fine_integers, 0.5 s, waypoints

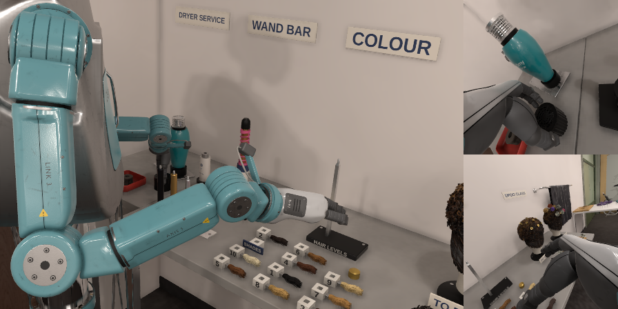R 478 -265 1037, 48 69 -55, 83 -55 4, 96, tips 15 -12 123, 21 106 124, 4 106 125. L 302 445 807, 0 0 -100, -9 -100 0, 69, tips 15 -5 124, 21 -89 126, 4 -88 126. Base. Camera 98 -969 1447, 28 89 -36, 96 -28 5
47803,-26516,103681,-21436,-11736,-11862,9600,1502,-1199,12308,2122,10562,12426,404,10632,12533,30196,44507,80740,31335,-1409,4,6878,1517,-489,12445,2073,-8914,12562,400,-8820,12561,0,0,0

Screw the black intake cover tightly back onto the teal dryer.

47803,-26514,103685,-21434,-11737,-11863,9600,1500,-1198,12309,2123,10560,12426,403,10630,12534,30173,44517,78949,31335,-1401,23,6882,1531,-426,12436,2067,-8909,12565,404,-8840,12563,-6,-4,-2
